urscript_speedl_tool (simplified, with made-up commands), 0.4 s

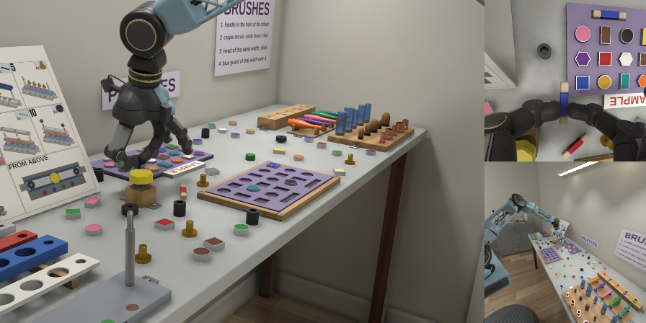R -186 331 1054, -10 96 24, 58 -14 80, 5, tips 0 -17 158, 30 115 164, 0 11 160, -30 115 164. Camera 375, 2 29 96, 100 -6 0

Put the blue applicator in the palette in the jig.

speedl(in_tool([-0.034, 0.117, -0.097, 0.15, 0.10, -0.65]), a=5)
rq_move(251)
set_thumb([0.000, 0.000, 0.000])
set_index([0.000, 0.000, 0.000])
set_middle([0.000, 0.000, 0.000])
set_ring([0.000, 0.000, 0.000])
